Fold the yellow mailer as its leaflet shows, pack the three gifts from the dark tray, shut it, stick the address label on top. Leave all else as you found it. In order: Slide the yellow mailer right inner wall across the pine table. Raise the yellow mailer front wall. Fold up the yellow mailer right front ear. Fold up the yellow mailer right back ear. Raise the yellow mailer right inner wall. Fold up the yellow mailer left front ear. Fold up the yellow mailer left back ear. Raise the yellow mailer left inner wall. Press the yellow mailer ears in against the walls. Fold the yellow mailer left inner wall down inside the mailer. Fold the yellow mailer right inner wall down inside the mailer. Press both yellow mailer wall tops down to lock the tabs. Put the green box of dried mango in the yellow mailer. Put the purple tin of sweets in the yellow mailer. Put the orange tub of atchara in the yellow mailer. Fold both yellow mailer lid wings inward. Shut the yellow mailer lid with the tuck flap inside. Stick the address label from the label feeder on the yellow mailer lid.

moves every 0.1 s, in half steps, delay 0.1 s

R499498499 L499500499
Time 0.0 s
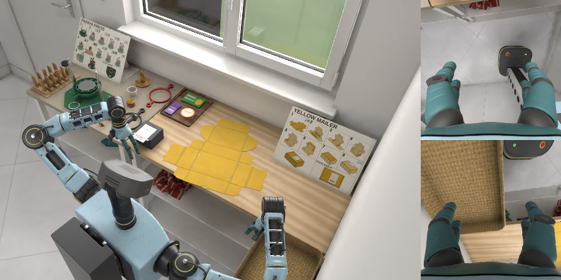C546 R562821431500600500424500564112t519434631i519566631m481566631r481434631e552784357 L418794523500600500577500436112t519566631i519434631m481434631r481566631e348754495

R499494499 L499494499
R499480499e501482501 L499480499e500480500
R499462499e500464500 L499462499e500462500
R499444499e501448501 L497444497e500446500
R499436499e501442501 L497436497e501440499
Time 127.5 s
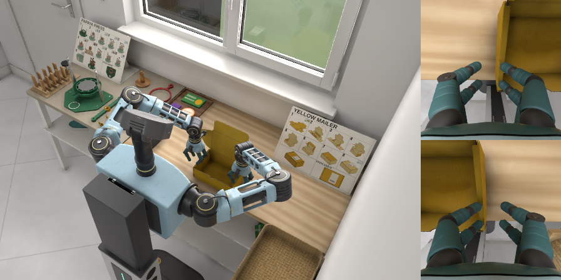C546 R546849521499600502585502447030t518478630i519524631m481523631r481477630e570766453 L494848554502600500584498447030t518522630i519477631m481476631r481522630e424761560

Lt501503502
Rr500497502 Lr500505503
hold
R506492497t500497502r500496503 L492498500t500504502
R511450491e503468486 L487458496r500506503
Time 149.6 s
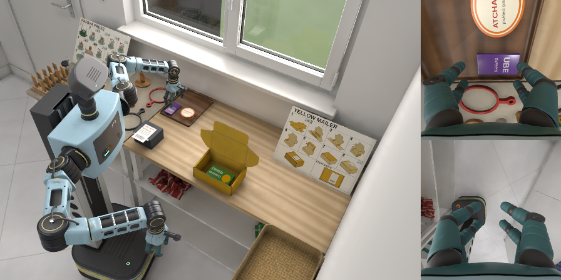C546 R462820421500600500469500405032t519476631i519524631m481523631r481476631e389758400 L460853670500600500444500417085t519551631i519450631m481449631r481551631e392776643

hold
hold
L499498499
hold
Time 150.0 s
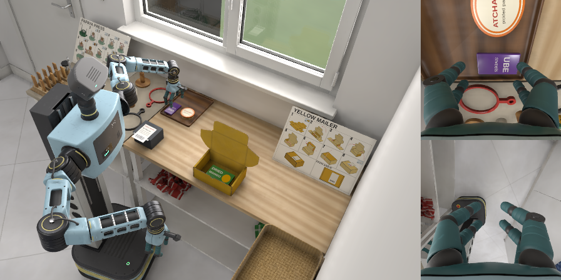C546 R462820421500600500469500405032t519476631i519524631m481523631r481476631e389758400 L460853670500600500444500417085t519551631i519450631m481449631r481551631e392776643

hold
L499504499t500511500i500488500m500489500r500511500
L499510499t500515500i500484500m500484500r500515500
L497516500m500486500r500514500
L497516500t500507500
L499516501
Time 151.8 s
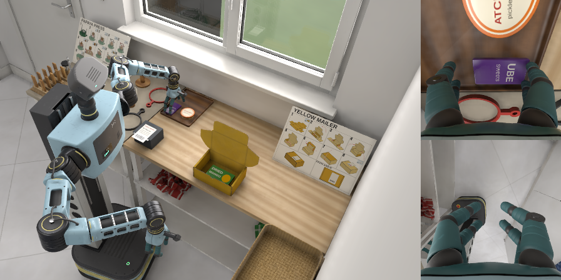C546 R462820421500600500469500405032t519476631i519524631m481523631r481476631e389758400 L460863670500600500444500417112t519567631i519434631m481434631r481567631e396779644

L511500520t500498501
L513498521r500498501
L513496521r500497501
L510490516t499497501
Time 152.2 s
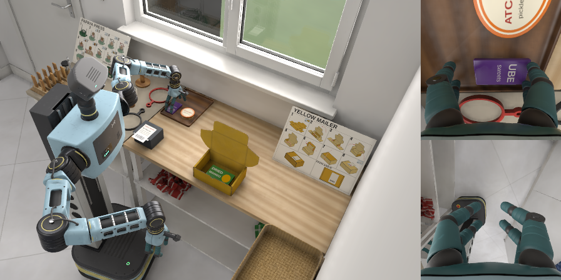C546 R462820421500600500469500405032t519476631i519524631m481523631r481476631e389758400 L462863673500600499444499417112t519567631i519434631m481434631r481567631e399779644

L504484507
L493470490
L483460477t500501500r500501500e467490493
L483466477r500501500
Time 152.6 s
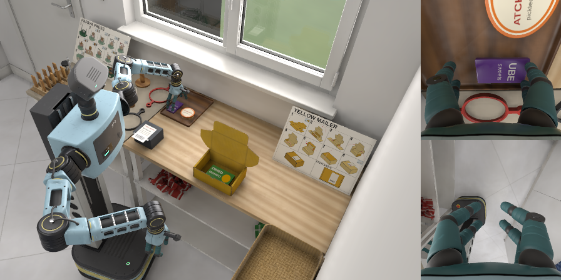C546 R462820421500600500469500405032t519476631i519524631m481523631r481476631e389758400 L463860674500600500444500417112t518565632i519434631m481434631r481565631e397778644

L487480487
hold
hold
hold
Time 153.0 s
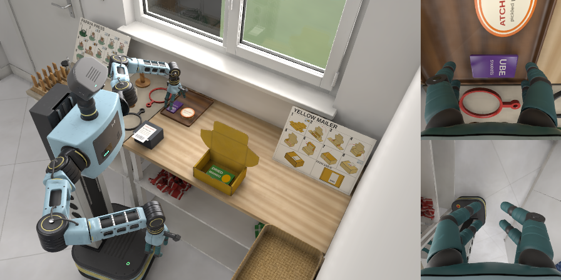C546 R462820421500600500469500405032t519476631i519524631m481523631r481476631e389758400 L461857672500600500444500417112t518566632i519434631m481434631r481566631e395777643

hold
L496508496t500499500i500501500m500501500r500499500
L493520493
L493530493
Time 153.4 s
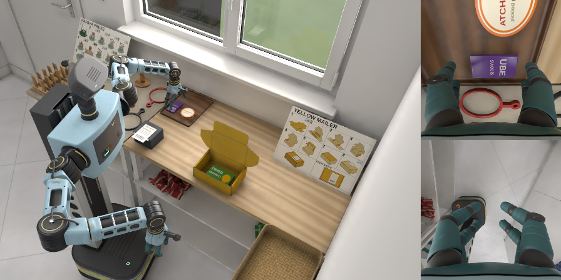C546 R462820421500600500469500405032t519476631i519524631m481523631r481476631e389758400 L461858672500600500444500417112t518566632i519434631m481434631r481566631e395777643

L494534497
L497534500
L497532500e510512501
L497524500e506512500
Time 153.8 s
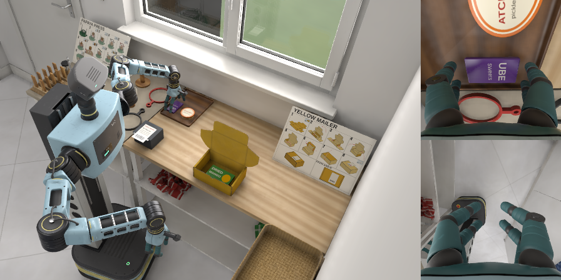C546 R462820421500600500469500405032t519476631i519524631m481523631r481476631e389758400 L461863671500600500444500417112t518565632i519435631m481435631r481565631e396778644

hold
hold
hold
Lt500496500i500505500m500505500r500495500
hold
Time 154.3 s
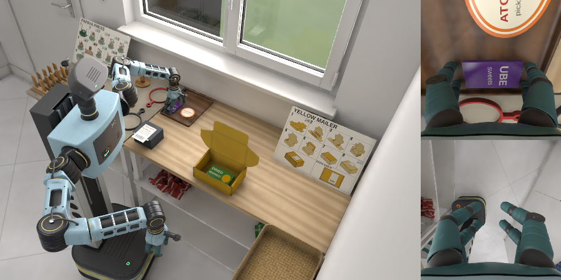C546 R462820421500600500469500405032t519476631i519524631m481523631r481476631e389758400 L461866671500600500444500417112t518565632i519435631m481435631r481565631e396780644

Li500505500
Lt500496500i500505500m500504500r500496500
Lt500496500i500505500m500505500r500495500
Li500505500
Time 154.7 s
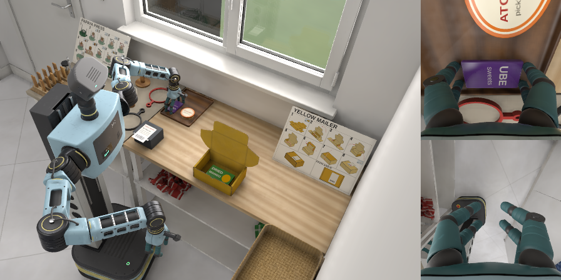C546 R462820421500600500469500405032t519476631i519524631m481523631r481476631e389758400 L461866671500600500444500417101t518559632i519442631m481441631r481559631e396780644

Lt500496500i500505500m500504500r500495500
Lt500496500i500499500m500505500r500501500
Lt501500500i500502500m500502500r500498500
Lt500494501i500513502m500512502r500487502
Lt500487502i500525502m500522502r500476502
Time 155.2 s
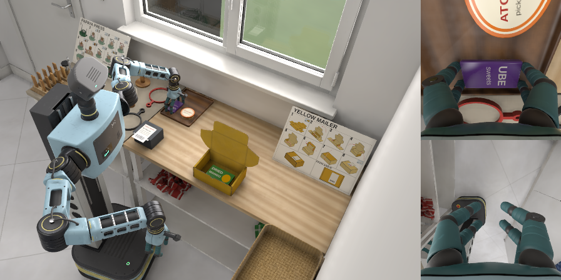C546 R462820421500600500469500405032t519476631i519524631m481523631r481476631e389758400 L461866671500600500444500417099t518557631i519443631m481444631r481558631e396780644

Lt500481502i500530501m500529501r500470501
L497492497r500470502
L493456490
L487416479e459476490
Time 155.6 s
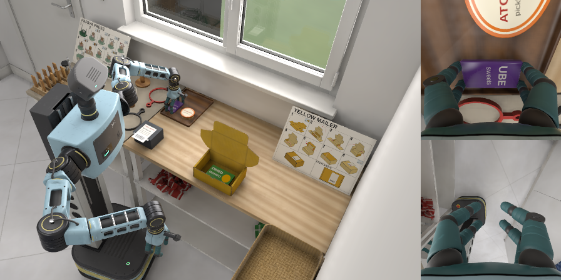C546 R462820421500600500469500405032t519476631i519524631m481523631r481476631e389758400 L461864671500600500444500417094t519556631i519445631m481446631r481556631e395779644

L481396451e445470485
L480400421500504500500r500471501e441472480
L498428394499508501500e462476487
L519454378499514501500e489484497
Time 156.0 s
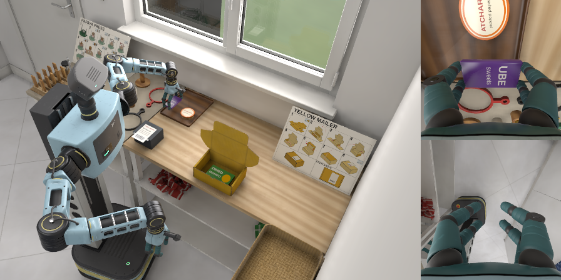C546 R462820421500600500469500405032t519476631i519524631m481523631r481476631e389758400 L458850663501600501443501418094t519556631i519445631m481446631r481556631e388775641

L542474370499516501500e521492510
L552484368497518500500e538500515
L556488367497518500500e558500521
L556488367497518500500e571504522
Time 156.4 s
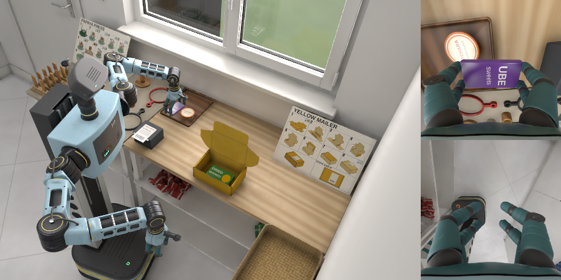C546 R462820421500600500469500405032t519476631i519524631m481523631r481476631e389758400 L466845639500600501435501424094t519556631i519445631m481446631r481556631e391773643

L556488367497518500500e585504522
L555488365497518500500e596504520
L555488365497518500500e608498517
L552488365499520499500e619498508
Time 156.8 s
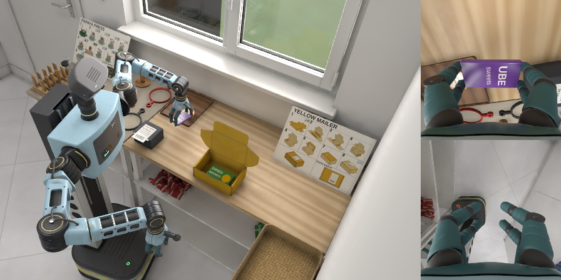C546 R462820421500600500469500405032t519476631i519524631m481523631r481476631e389758400 L474844620500600500428500430094t519556631i519445631m481446631r481556631e402774646

L538490363499524499500e617498501
L521490360499532499500
L495492360499538499500
L476494363497544500500
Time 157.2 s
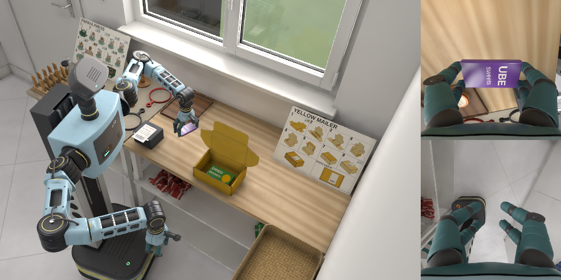C546 R462820421500600500469500405032t519476631i519524631m481523631r481476631e389758400 L481842595500600501417501444094t519556631i519445631m481446631r481556631e426773646

L466498370497548500500
L471498378497550500500
L495500391497552500500
L524500402499552501500
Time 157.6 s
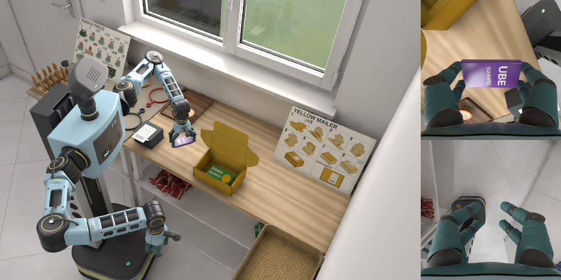C546 R462820421500600500469500405032t519476631i519524631m481523631r481476631e389758400 L476842574500600500405501469094t519556631i519445631m481446631r481556631e443771641

L555500416499552501500
Re500500500 L579500426499550501500e600482430
L593500432499550499500
L599500435499550499500
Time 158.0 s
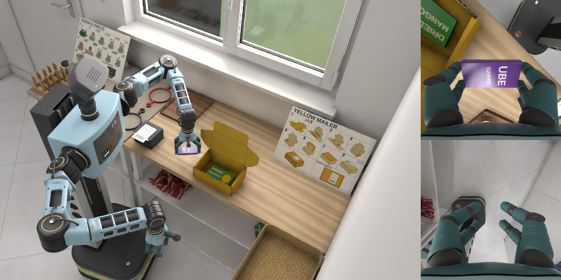C546 R462820421500600500469500405032t519476631i519524631m481523631r481476631e388758400 L488842561499600501400499498094t519556631i519445631m481446631r481556631e460768630

L600500436497552497500
L600500436497552497500
L600500436497552497500
L600502436499550499500
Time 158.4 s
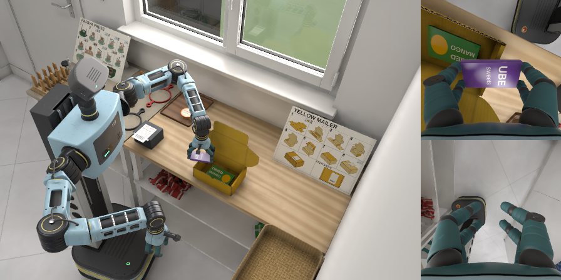C546 R462820421500600500469500405032t519476631i519524631m481523631r481476631e388758400 L504843551499600500404499527094t519556631i519445631m481446631r481556631e471767617

L602500437499550499500e551502407
L596500440500548497500e544504408
L568498457499534496500e528498432
L535498476e515502462
